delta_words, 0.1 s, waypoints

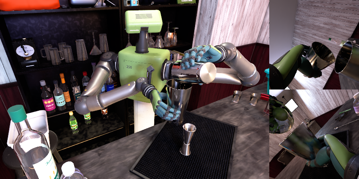R 173 398 572, 91 19 -37, -38 -1 -93, 67, tips 15 3 125, 20 86 126, 4 85 125, -13 84 122, -28 82 109. L 187 221 513, -43 47 -77, 72 69 1, 68, tips 15 -3 124, 21 -86 125, 4 -86 125, -13 -85 122, -27 -81 109. Camera 1603, -1 48 88, 100 2 0

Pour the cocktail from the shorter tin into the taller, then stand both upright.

R left 1 up 1 cw 1 close 14t501519500i501490500m500493499r500497500l500500500 L right 2 down 7 near 7 tipaway 7 tipleft 3 close 14t500480499i500510499m500507499r500503500l500499500
